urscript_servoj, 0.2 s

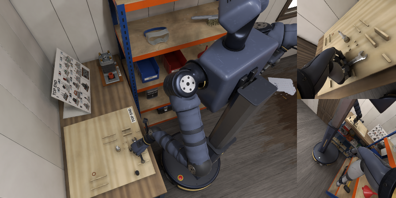R joints 72 143 -118 115 124 -70 -132, 17 -467 242, 0 0 -100, 13 99 0, 96, tips 15 -12 123, 21 106 124, 4 106 125, -13 107 122, -28 104 102. L joints -50 12 9 113 -27 -60 94, 143 424 7, 0 2 -100, -23 -97 -2, 2, tips 18 -34 106, 19 -57 108, 6 -44 67, -10 -41 60, -21 -41 54. Torso joints 932. Base. Camera -224 558 1135, 47 -30 -83, -58 -81 -4
servoj([1.2572, 2.4939, -2.0591, 2.0116, 2.1561, -1.2165, -2.3043]) # right
rq_move(0) # right
set_thumb([0.015, -0.012, 0.123]) # right
set_index([0.021, 0.106, 0.124]) # right
set_middle([0.004, 0.106, 0.125]) # right
set_ring([-0.013, 0.107, 0.122]) # right
set_little([-0.028, 0.104, 0.102]) # right
servoj([-0.8814, 0.2137, 0.1582, 1.9742, -0.4691, -1.0429, 1.6464]) # left
rq_move(251) # left
set_thumb([0.018, -0.034, 0.106]) # left
set_index([0.019, -0.057, 0.108]) # left
set_middle([0.006, -0.044, 0.067]) # left
set_ring([-0.010, -0.041, 0.060]) # left
set_little([-0.021, -0.041, 0.054]) # left
set_torso([0.932])
set_base([0.000, 0.000, 0.0000])

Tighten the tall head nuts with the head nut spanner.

servoj([1.2575, 2.4934, -2.0595, 2.0108, 2.1562, -1.2167, -2.3046]) # right
servoj([-0.8875, 0.2139, 0.1613, 1.9892, -0.4652, -1.0505, 1.6406]) # left
rq_move(255) # left
set_thumb([0.018, -0.036, 0.104]) # left
set_index([0.020, -0.052, 0.106]) # left
set_little([-0.021, -0.041, 0.053]) # left
set_base([0.000, 0.000, 0.0001])
